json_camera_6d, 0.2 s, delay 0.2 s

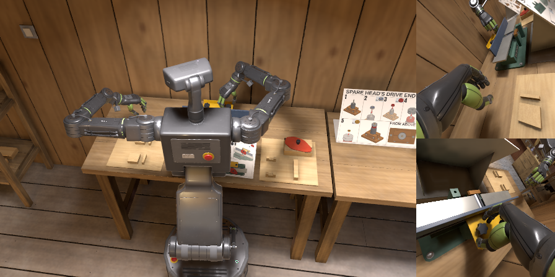R 113 -188 2061, 8 67 73, -88 40 -27, 47, tips 15 15 124, 23 78 125, 6 78 126, -10 40 66, -22 39 60. L -367 -145 2015, 27 58 77, -85 51 -9, 24, tips 15 -27 124, 21 -66 126, 5 -66 125, -13 -67 121, -27 -68 110. Base. Camera 1501, -3 -70 -72
{"right": {"position": [0.113, -0.188, 2.061], "rotation": [0.476, 0.622, -0.622, -0.876, 0.397, -0.273], "gripper": 0.047, "thumb": [0.015, 0.015, 0.124], "index": [0.023, 0.078, 0.125], "middle": [0.006, 0.078, 0.126], "ring": [-0.010, 0.040, 0.066], "little": [-0.022, 0.039, 0.060]}, "left": {"position": [-0.367, -0.145, 2.015], "rotation": [0.449, 0.630, -0.633, -0.853, 0.513, -0.094], "gripper": 0.024, "thumb": [0.015, -0.027, 0.124], "index": [0.021, -0.066, 0.126], "middle": [0.005, -0.066, 0.125], "ring": [-0.013, -0.067, 0.121], "little": [-0.027, -0.068, 0.110]}, "base": [0.000, 0.000, 0.000]}

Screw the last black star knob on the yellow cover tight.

{"right": {"position": [0.113, -0.184, 2.066], "rotation": [0.871, 0.330, -0.365, -0.488, 0.671, -0.558], "gripper": 0.047, "thumb": [0.015, 0.015, 0.124], "index": [0.024, 0.079, 0.125], "middle": [0.006, 0.079, 0.126], "ring": [-0.010, 0.040, 0.066], "little": [-0.021, 0.039, 0.060]}, "left": {"position": [-0.367, -0.145, 2.015], "rotation": [0.449, 0.630, -0.633, -0.853, 0.513, -0.094], "gripper": 0.024, "thumb": [0.015, -0.027, 0.124], "index": [0.021, -0.066, 0.126], "middle": [0.004, -0.066, 0.125], "ring": [-0.013, -0.066, 0.121], "little": [-0.027, -0.069, 0.110]}, "base": [0.000, 0.000, 0.000]}
